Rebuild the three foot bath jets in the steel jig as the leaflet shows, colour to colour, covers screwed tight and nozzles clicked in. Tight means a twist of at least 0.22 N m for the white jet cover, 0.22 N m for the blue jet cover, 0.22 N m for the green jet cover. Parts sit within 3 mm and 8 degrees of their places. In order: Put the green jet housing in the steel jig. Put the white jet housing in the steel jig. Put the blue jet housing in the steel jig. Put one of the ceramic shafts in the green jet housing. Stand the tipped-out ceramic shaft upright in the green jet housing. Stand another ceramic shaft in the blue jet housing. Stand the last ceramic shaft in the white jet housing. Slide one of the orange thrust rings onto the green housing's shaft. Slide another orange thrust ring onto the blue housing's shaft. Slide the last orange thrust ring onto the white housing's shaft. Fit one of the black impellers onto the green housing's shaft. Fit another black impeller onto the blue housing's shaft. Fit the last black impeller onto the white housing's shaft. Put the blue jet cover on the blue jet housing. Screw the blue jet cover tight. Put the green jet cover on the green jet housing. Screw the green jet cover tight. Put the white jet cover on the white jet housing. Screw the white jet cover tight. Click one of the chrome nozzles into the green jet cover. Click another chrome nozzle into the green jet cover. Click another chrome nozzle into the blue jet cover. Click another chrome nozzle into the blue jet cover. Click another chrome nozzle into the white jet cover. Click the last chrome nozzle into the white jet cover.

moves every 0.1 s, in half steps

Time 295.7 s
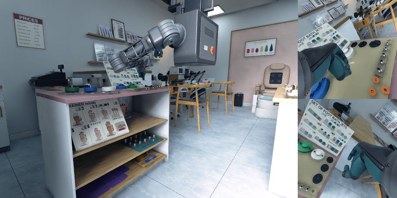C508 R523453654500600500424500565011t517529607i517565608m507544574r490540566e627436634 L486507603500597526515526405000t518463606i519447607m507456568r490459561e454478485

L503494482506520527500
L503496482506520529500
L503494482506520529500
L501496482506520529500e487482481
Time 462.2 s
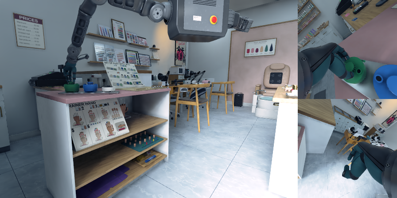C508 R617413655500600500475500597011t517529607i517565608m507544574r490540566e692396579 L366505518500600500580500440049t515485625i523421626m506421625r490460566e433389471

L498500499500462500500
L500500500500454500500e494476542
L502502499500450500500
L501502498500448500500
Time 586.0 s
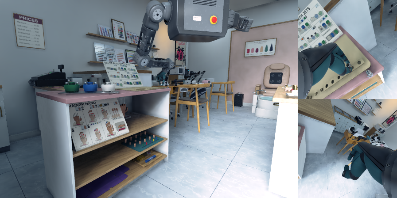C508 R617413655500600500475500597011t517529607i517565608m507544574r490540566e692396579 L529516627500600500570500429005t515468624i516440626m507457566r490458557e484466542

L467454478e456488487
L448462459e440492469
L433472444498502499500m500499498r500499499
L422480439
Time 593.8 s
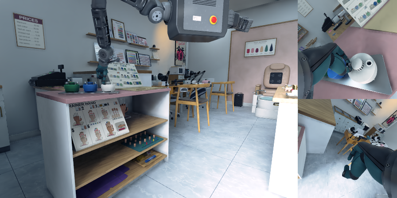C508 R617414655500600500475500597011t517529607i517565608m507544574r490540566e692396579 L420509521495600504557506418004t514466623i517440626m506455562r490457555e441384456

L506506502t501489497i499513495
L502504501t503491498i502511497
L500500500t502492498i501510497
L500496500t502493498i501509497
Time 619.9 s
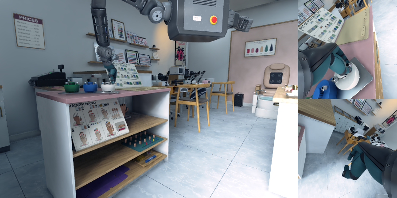C508 R617413655500600500475500597011t517529607i517565608m507544574r490540566e692396579 L437508524500600501490501400006t515468624i516439625m507455562r490457556e441382457

Lt501493498i501507498m500500501
Lr500500501
Lt500495498i500506498m500501502
Lm500501502r500501502
Lm500501502
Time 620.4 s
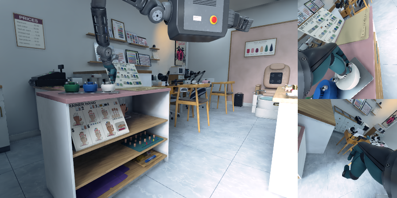C508 R617413655500600500475500597011t517529607i517565608m507544574r490540566e692396579 L437508524500600502490502400007t515469624i515439625m507456564r490457557e441382457

Lt500494499r500501502
L500498500
Lt500495499i501504499
L500502500t500498500i500501500r500500499
L502506501t500501500i500499500
Lt500503500i499497500
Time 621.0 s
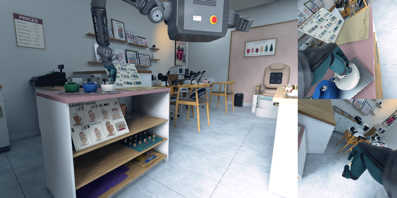C508 R617413655500600500475500597011t517529607i517565608m507544574r490540566e692396579 L437508524500600502490502400007t514469625i515438626m507456565r490458558e441383457

L500498500t500505500i500495500
L498486499t501510500i500490500m500500502r500501504
L500474500t501507500i500492500m499500504r500501505
L501456498r500501506
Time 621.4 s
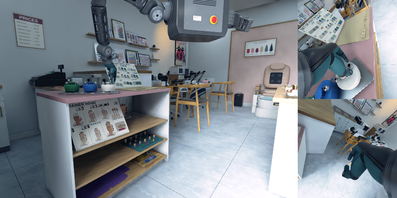C508 R617413655500600500475500597011t517529607i517565608m507544574r490540566e692396579 L437505524500600501490501400020t515478625i515430626m507456567r490459561e442380457

L502442499m499500506r500501505
L512430495m500500502
L523426492m500500502
L531432488m500500502
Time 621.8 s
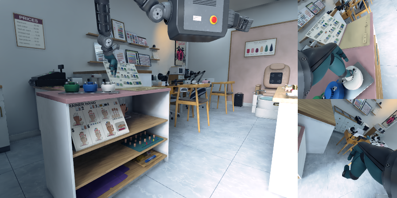C508 R617413655500600500475500597011t517529607i517565608m507544574r490540566e692396579 L439490523500600501490501400022t515479624i515428626m506456571r490460566e448365457

L535444488m500500503
L533456487
L528464490
L521472492m500500501
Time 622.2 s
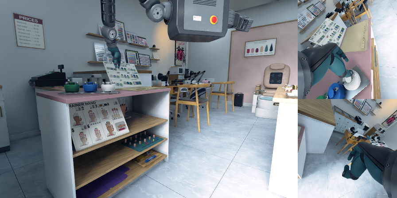C508 R617413655500600500475500597011t517529607i517565608m507544574r490540566e692396579 L446480520500600501490501400022t515479624i515428626m506456574r490460566e458354456

L514482494
L507492496
L502498499
L500500500
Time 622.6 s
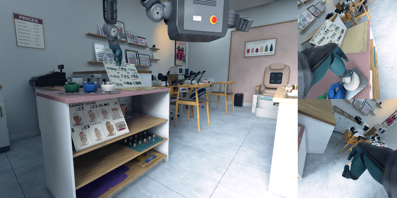C508 R617413655500600500475500597011t517529607i517565608m507544574r490540566e692396579 L448477520500600502490502400022t515479624i515428626m506457574r490460566e460351456

hold
hold
hold
hold
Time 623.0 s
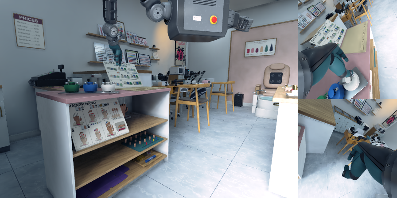C508 R617413655500600500475500597011t517529607i517565608m507544574r490540566e692396579 L448477520500600502490502400022t515479624i515428626m506457574r490460566e460351456

hold
hold
hold
hold
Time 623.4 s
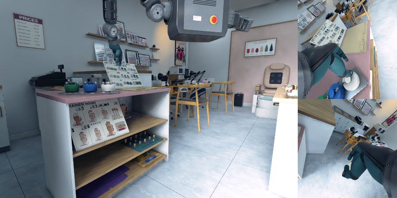C508 R617413655500600500475500597011t517529607i517565608m507544574r490540566e692396579 L448477520500600502490502400022t515479624i515428626m506457574r490460566e460351456

done
